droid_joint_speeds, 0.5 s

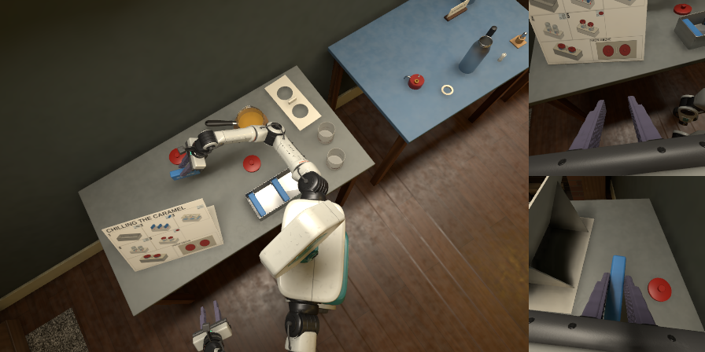R joints 60 52 -33 98 -112 86 8, 604 -300 221, 57 23 -79, 38 -92 0, 27. L joints 40 91 -34 129 -70 56 -24, 402 235 184, 34 -56 -75, -85 -52 0, 42. Torso joints 385. Base. Camera 82 164 1630, 11 -31 -94, -99 -12 -8

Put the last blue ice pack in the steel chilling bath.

[0.00, 0.00, 0.00, 0.00, 0.00, 0.00, 0.00, 0.87, 0.00, 0.00, 0.00, 0.00, 0.00, 0.00, 0.00, 0.67, 0.000, -0.075, 0.009, -0.540]
